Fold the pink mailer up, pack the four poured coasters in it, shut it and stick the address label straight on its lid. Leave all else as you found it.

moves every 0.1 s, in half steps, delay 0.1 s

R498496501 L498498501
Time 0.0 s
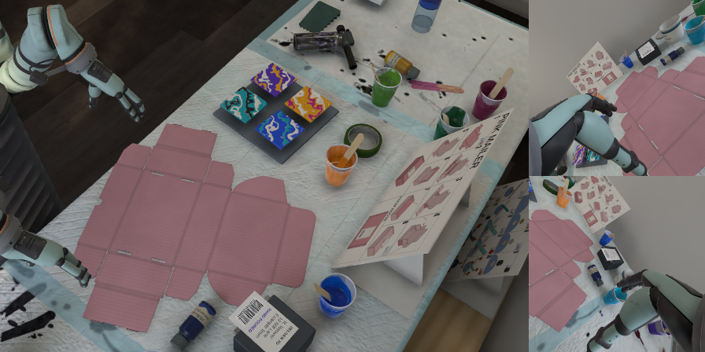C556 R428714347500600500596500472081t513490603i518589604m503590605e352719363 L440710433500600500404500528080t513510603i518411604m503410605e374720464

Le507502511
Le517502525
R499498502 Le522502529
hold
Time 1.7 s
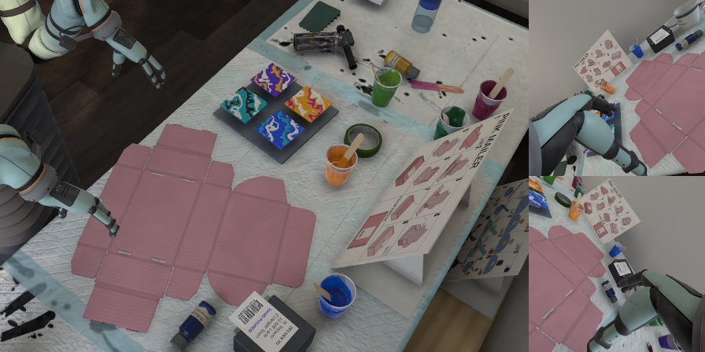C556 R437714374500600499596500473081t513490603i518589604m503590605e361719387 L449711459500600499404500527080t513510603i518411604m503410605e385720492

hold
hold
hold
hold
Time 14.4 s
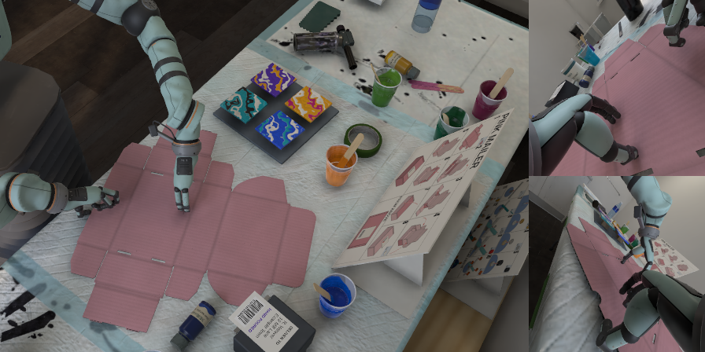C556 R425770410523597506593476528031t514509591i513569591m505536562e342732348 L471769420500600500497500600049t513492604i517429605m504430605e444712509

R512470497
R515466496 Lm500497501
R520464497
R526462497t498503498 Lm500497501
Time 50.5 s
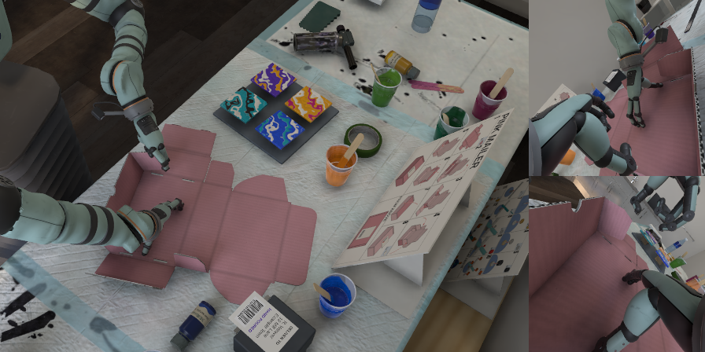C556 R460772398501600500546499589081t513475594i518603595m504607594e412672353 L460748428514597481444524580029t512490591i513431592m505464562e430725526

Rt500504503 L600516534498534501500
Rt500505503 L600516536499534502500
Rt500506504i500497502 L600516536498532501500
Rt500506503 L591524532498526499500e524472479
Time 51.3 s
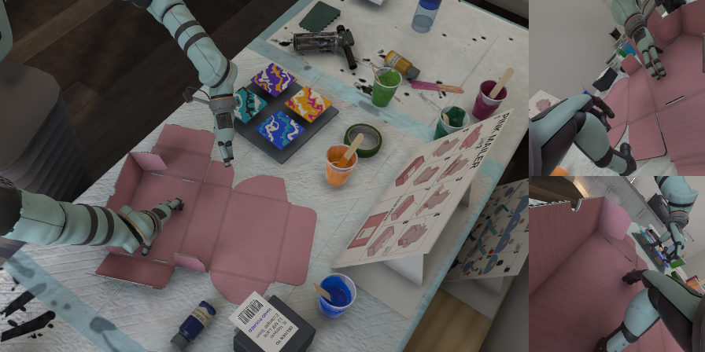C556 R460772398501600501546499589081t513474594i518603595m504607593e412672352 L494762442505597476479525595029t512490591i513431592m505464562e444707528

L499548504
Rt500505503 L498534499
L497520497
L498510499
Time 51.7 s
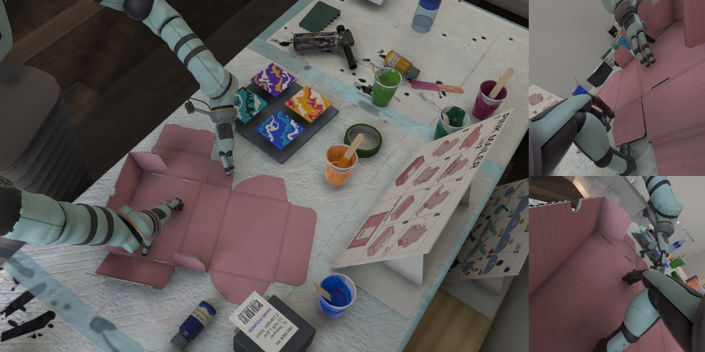C556 R460772398501600501546499589081t513474594i518603595m504607593e412672352 L494771442505597476479525595029t512490591i513431592m505464562e441713525

hold
Rm500498502
Lt501501500
L499504498t501502500
L499502498
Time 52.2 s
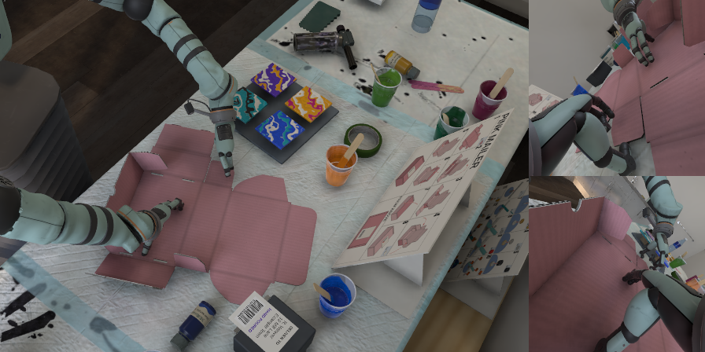C556 R460772398501600501546499589081t512474594i517603595m504607593e412672352 L494772442505597477479524595029t512489591i513431592m505464562e441713524

L499500498t501502500
L497500490
L496500485
L495496489t502501500
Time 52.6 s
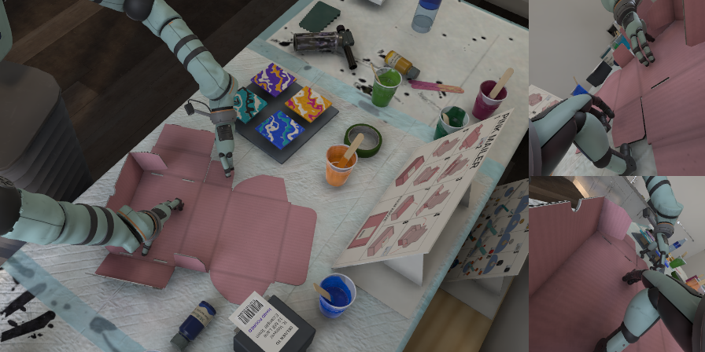C556 R460772398501600501546499589081t513474594i518603595m504607593e412672352 L494771441505597477479524595030t512490591i513431592m505464562e441713524

L497492495
L500490500t503499500
L500494506t503498500
L500502506
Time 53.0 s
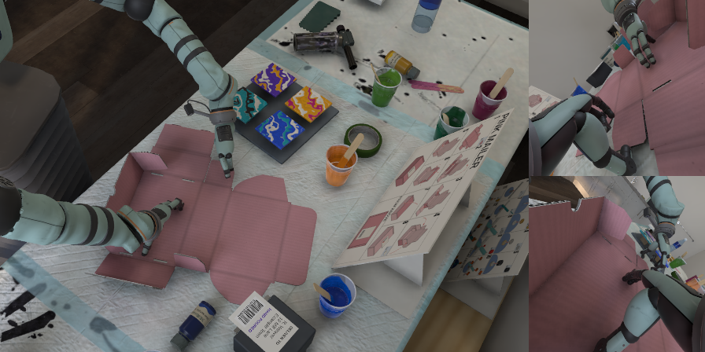C556 R460772398501600501546499589081t513473594i518603595m504606593e412672352 L494771441505597476479524595032t512492591i513431592m505464562e441713524

L500508500
L498506492t499499500
L496502486
Lt498499500
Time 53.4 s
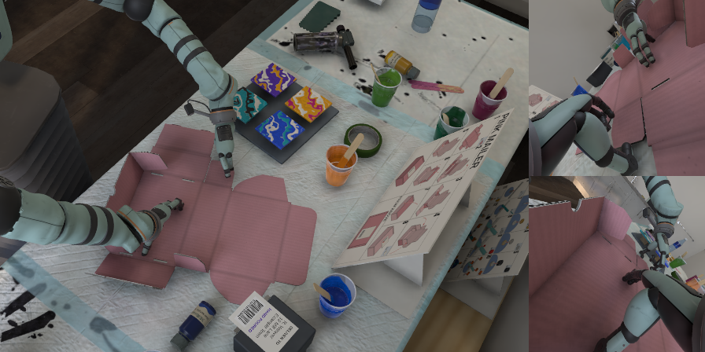C556 R460772398501600500546499589081t513474594i518603595m504607593e412672352 L494771441505597476478524595030t514491591i513431592m505464562e441713524

L497502490t499498499
L497498490
L500494492t500497499
L499486490
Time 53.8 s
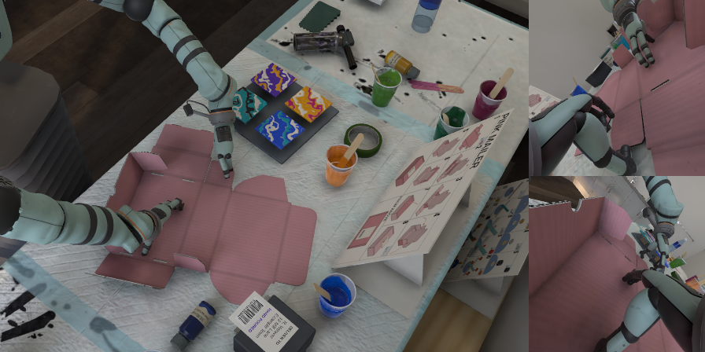C556 R460772398501600501547499589081t513473594i517603595m504606593e412672352 L494771441505597477479524595031t511492591i513431592m505464562e441713523

L497478490
L497474488t502496499
L496470485t503496498e511482501
L494466479e512478499
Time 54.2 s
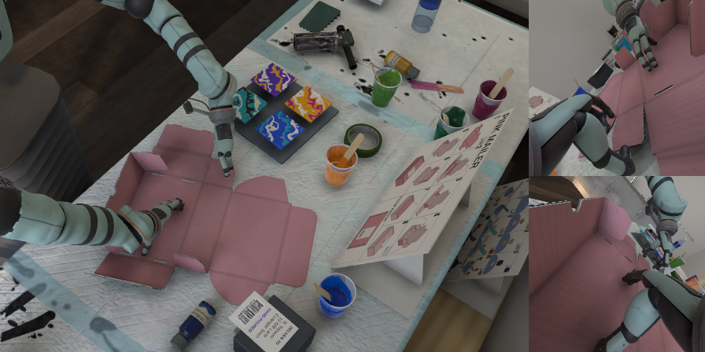C556 R460772398501600501547499588081t513473594i517603595m503606593e412672352 L494768440505597477479524595031t511492591i513431592m505464562e442711524

L493466475e511482495
L492468469t504496498e512484491
L490472463
L489476459t504497499
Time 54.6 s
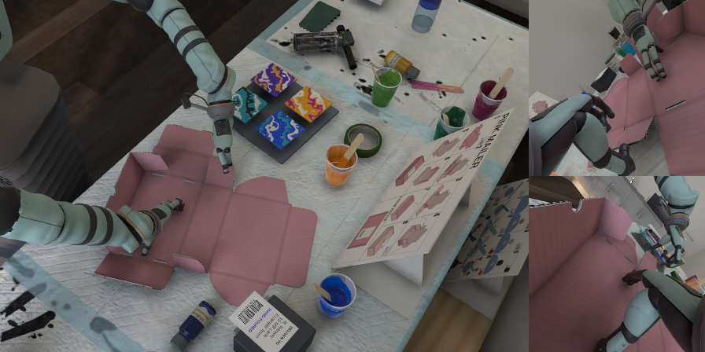C556 R460772398501600501547499588081t513473594i517603595m503606593e412672352 L493760437505597477479524595029t511489590i513431592m505464562e445706525

L488482455t503499499
L488492454
L487502450t502502500
L487512450t502504501
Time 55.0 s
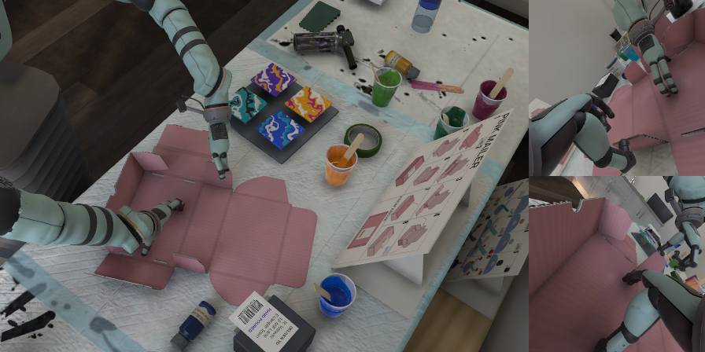C556 R460772398501600501547499588081t513473594i517603595m503606593e412672352 L491755428505597477479524595025t514485589i513431592m505464562e448703520

L487522452t501506501
Rt500504503i501499501 L489524451t500505501
L490524455t499504500
L489528459
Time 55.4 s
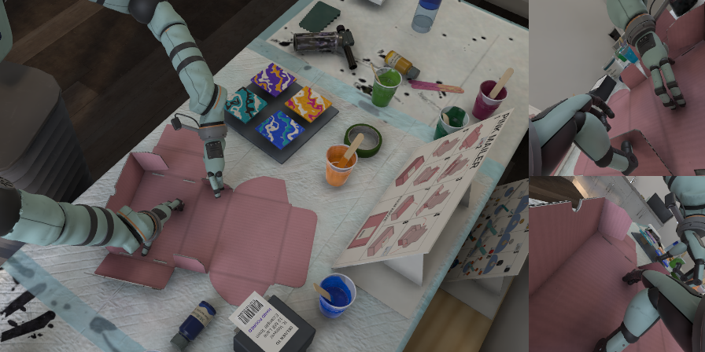C556 R460772398501600501547499588081t513473594i517603595m503606593e412672352 L489759417504597476479524595029t515489591i513431592m505464562e448706511

L491532465t499502500
Rt500504502 L493536475t499501500
Ri500499500 L495534483t499500500
L496520491t499499499
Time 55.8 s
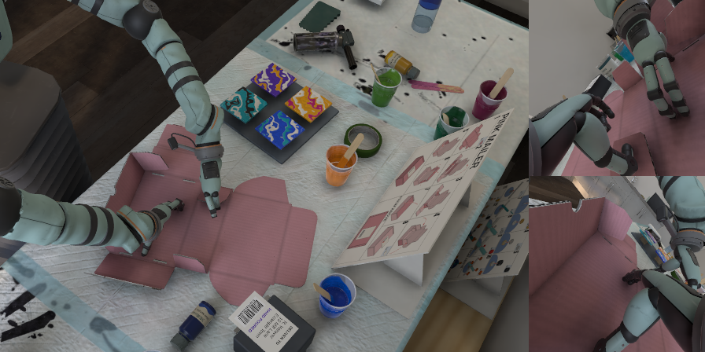C556 R460772398501600501547499588081t513473594i517603595m503606593e412672352 L487766410505597476479524595031t514492591i513431592m505464562e445710502

Rt500503501m500499501 Lt499499499
Rt500504503m500498502
Rt500506504i501497502
Rt500510506i501495503m501496503
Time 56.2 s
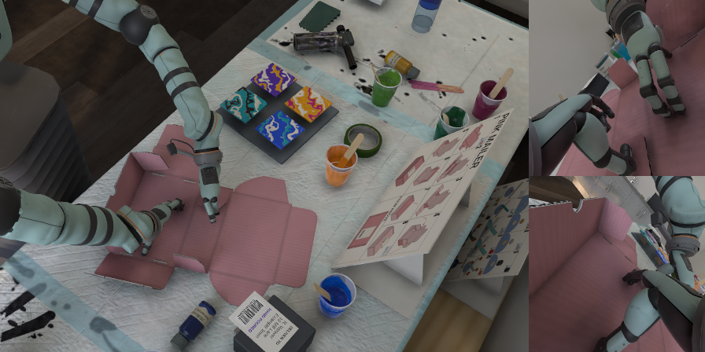C556 R460772398501600501547499588081t513473593i517603595m503606593e412672352 L487769409505597476478524595030t512491591i513431592m505464562e444711500

Rt500514507i500492504m501495503 L501496502
Rt500512507i500493504 L504472515t500499500
Rt500510506i500494503m500496503 L509448535
Rt500509505i500495503 L512448555e518470561
Rt500508504i500496502 L513464567e511478565
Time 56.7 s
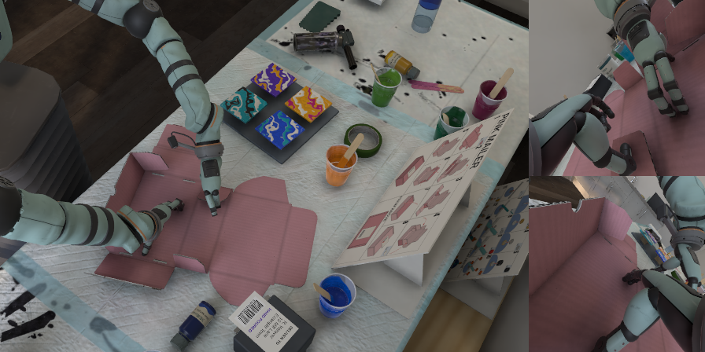C556 R460772398501600500547499588081t513475594i517603595m503606593e412671353 L488763412505597476478524595029t512490591i513431592m505464562e446708505

Rt500507504m500497502 L516484570e501492560
Rt500505503i501498501 L515498566
Rm501498502 L510500539
Rt500504503 L504500514
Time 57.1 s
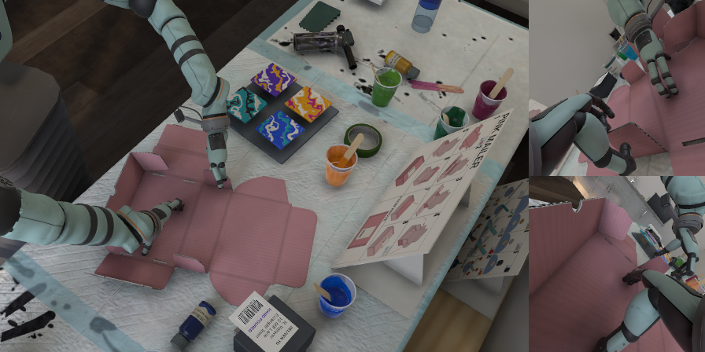C556 R460772398501600501547499588081t513474594i517603595m503606594e412672352 L491759427505597476478524595029t512490591i513431592m505464562e447705519

Ri501499501
Rt500504503 L498498501500500500500
Rt500504502
hold
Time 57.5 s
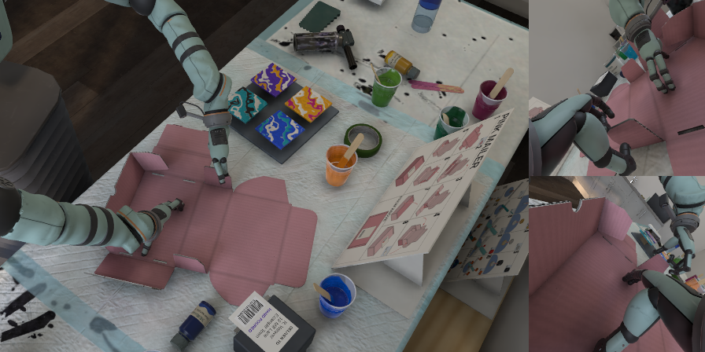C556 R460772398501600501547499588081t513473594i517603595m503606593e412672352 L491759428505597476479525595029t512490591i513431592m505464562e447706520

Rt500503501i501500500m500499501 L499494504
L496468524
Rt500504503i500499501 L488446551
Rt500507504i500497501m500497502 L474466575
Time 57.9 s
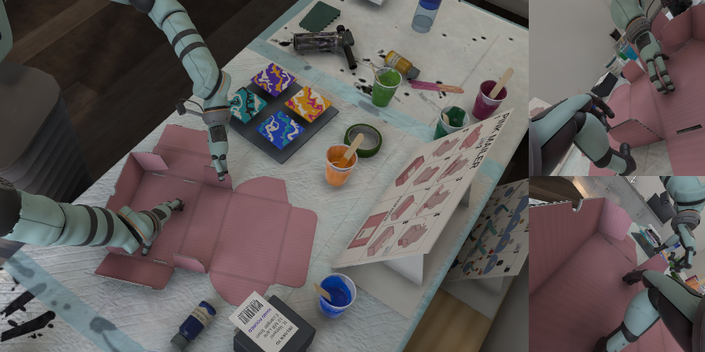C556 R460772398501600501547499588081t513474593i517603595m503606593e412672352 L491756431505597476478525595029t512490591i513431592m505464562e447704523

Rt500511506i500494503m500496503 L461498589
Rt500511506 L454512593
Ri500494503 L452516593501504502500
Rt500511506i500494503m501495503 L453522591
